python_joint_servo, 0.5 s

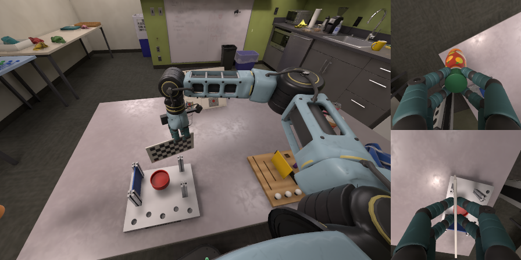R joints 101 39 -97 99 -82 89 61, 477 -135 1027, -1 -1 -100, -100 2 1, 0, tips 18 -8 130, 19 7 131, -19 7 131, -19 -8 130. L joints 113 65 -93 71 -87 110 -36, 491 471 1146, 0 0 -100, 74 -67 0, 16, tips 19 16 130, 19 -16 130, -19 -13 130, -19 12 130. Torso joints 723. Base. Camera 129 -33 1426, 64 -31 -71, -43 -90 0
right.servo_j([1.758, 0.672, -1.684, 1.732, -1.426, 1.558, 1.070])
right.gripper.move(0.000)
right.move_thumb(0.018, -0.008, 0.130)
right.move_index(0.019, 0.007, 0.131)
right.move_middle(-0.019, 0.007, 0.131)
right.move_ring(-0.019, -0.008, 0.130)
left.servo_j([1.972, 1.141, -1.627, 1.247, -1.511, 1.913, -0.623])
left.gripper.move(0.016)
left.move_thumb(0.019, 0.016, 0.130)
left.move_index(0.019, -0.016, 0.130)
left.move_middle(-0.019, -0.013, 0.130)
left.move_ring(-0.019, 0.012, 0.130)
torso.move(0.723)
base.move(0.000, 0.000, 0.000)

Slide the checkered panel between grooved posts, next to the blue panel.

right.servo_j([1.693, 0.426, -1.701, 1.518, -1.460, 1.489, 1.343])
right.move_thumb(0.018, 0.006, 0.123)
right.move_index(0.019, -0.016, 0.117)
right.move_middle(-0.019, -0.015, 0.117)
right.move_ring(-0.019, 0.013, 0.118)
left.servo_j([1.976, 1.141, -1.625, 1.251, -1.510, 1.918, -0.618])
left.gripper.move(0.000)
left.move_thumb(0.017, -0.009, 0.117)
left.move_index(0.025, 0.020, 0.105)
left.move_middle(-0.012, 0.015, 0.113)
left.move_ring(-0.012, -0.017, 0.112)
